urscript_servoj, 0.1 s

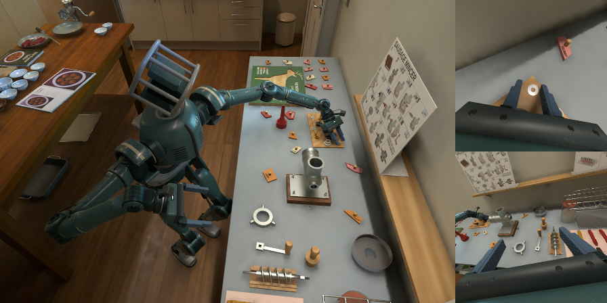R joints 96 86 -63 124 -67 51 -2, 431 -240 371, 66 64 -40, 70 -72 0, 110. L joints 74 66 -96 38 -33 46 -69, 571 625 27, 69 -19 -70, -26 -97 0, 37. Torso joints 344. Base. Camera 806 -557 1118, -45 52 -73, 79 61 -5
servoj([1.6841, 1.5034, -1.1033, 2.1563, -1.1777, 0.8845, -0.0350]) # right
rq_move(0) # right
servoj([1.2997, 1.1521, -1.6788, 0.6577, -0.5773, 0.8113, -1.2011]) # left
rq_move(170) # left
set_torso([0.344])
set_base([0.000, 0.000, 0.0000])

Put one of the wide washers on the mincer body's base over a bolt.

servoj([1.3107, 1.1646, -1.6980, 0.7067, -0.6018, 0.7717, -1.1462]) # left
